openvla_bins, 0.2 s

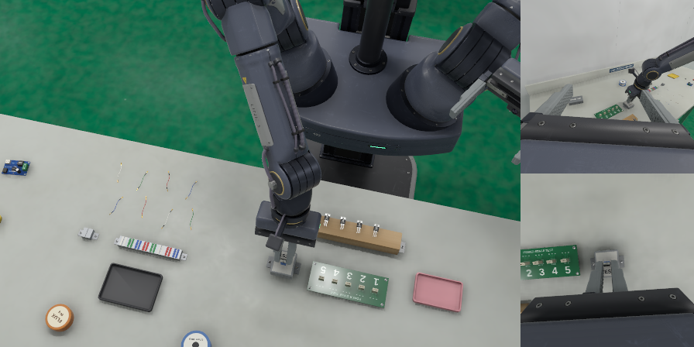R 46 158 1111, -5 70 71, -97 -20 14, 12. L 358 -65 910, -72 67 -15, -67 -63 40, 110. Camera 1102, -3 -47 -88

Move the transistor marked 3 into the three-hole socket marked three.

128 127 127 128 128 128 1 128 128 128 128 128 128 255
